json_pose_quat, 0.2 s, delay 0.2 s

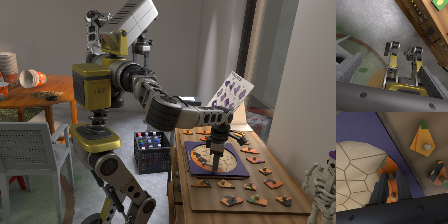R 224 -481 44, 0 0 -100, -82 -57 0, 18. L 287 184 310, 0 0 -100, 0 -100 0, 110. Base. Camera -435 -988 549, 59 73 -34, 79 -61 6
{"right": {"position": [0.224, -0.481, 0.044], "rotation": [0.000, 0.886, -0.464, 0.001], "gripper": 0.018}, "left": {"position": [0.287, 0.184, 0.310], "rotation": [0.000, 1.000, 0.000, 0.000], "gripper": 0.110}, "base": [0.000, 0.000, 0.000]}

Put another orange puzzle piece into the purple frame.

{"right": {"position": [0.225, -0.480, 0.068], "rotation": [0.000, 0.886, -0.463, 0.001]}}
